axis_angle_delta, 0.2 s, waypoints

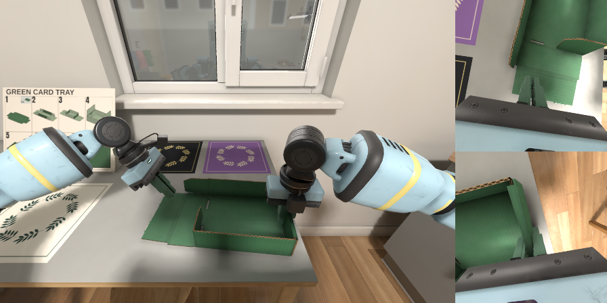R 532 -144 802, 1 0 -100, -9 -100 0, 9. L 605 163 823, -4 -50 -86, -100 8 -1, 5. Base. Head 0 31. Camera 249 0 1174, 85 0 -52, 0 -100 0

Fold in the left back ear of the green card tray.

right position: 0.0 0.0 -0.6; rotation: 0.13 0.71 0.69 0.4; gripper: 0.8
left position: 2.6 0.5 0.0; rotation: 0.60 -0.70 0.38 0.2; gripper: 0.7
base: 0.0 0.0 0.0
